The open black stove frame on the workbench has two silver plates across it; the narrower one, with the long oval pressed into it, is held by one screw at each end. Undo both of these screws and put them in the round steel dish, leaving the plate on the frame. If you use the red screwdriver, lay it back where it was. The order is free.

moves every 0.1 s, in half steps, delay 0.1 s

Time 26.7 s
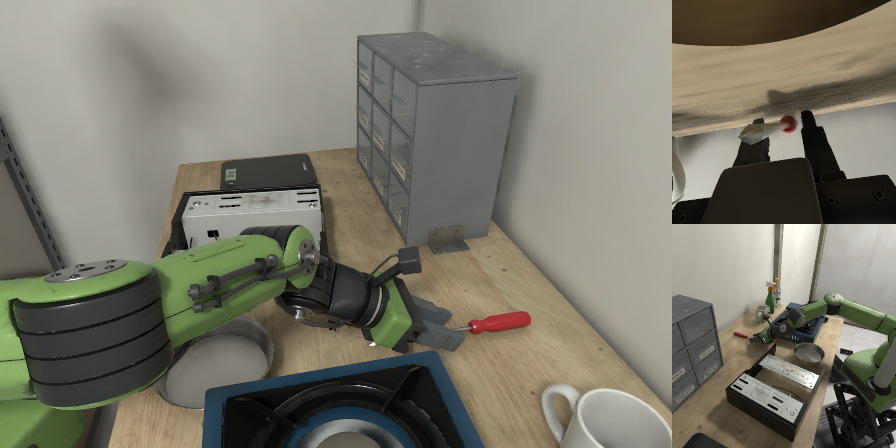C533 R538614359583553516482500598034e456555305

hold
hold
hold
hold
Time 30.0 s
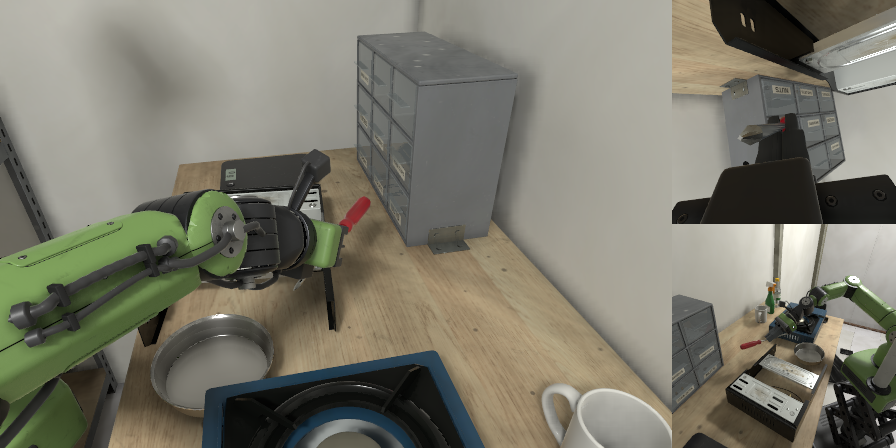C533 R495587379529553579406500534004e446539278

R453496509500464500500
R454498506502464500500
R456498502502462500500
R456498500500462500500
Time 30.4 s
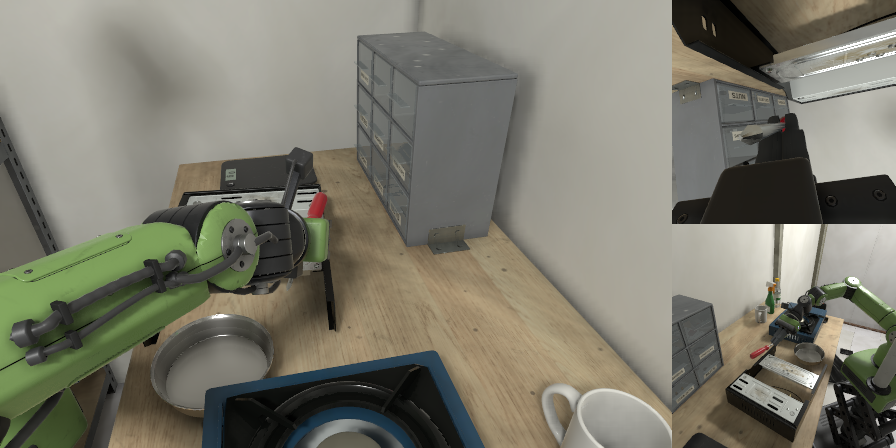C533 R485587380506553585400500507004e447541278

R456498500500464500500
R458500500500464500500
R462502498500464500500
R465502493500464500500
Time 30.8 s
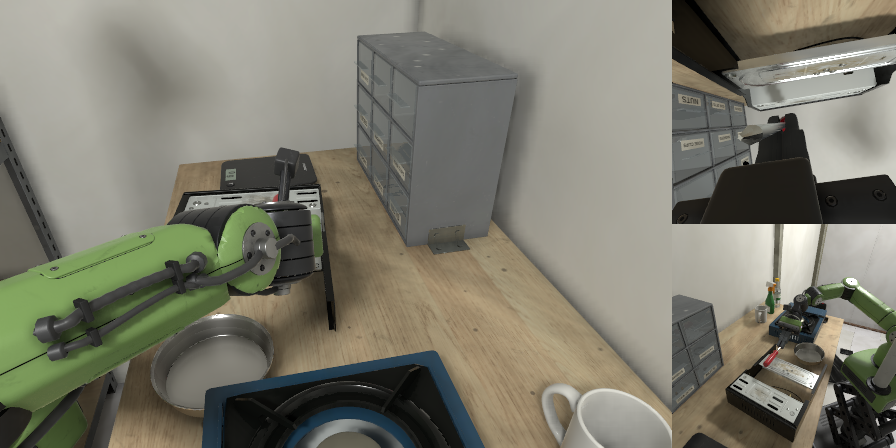C533 R477587380483553583402500479004e448541281

R471504489500464500500
R477506488500462500500
R479508486500462500500
R480510484500464500500
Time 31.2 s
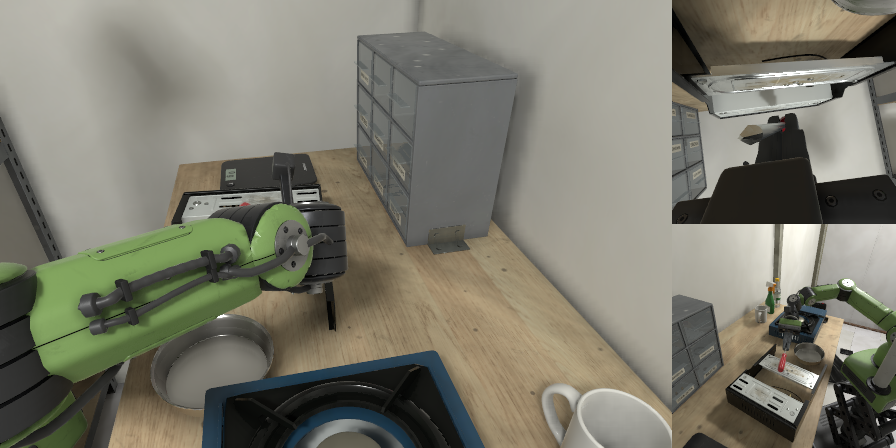C533 R472589377460553575412500453004e451542288

R480508484500464500500
R478508484500464500500
R478512484500464500500
R483518486500466500500
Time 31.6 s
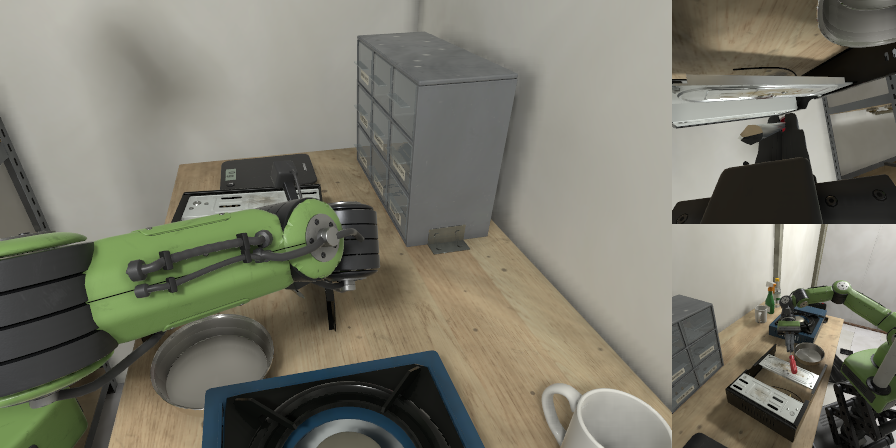C533 R468592374441553561428500431004e453543298

R489528491500480500500
R494536497
R496530498500498500500
R496516498
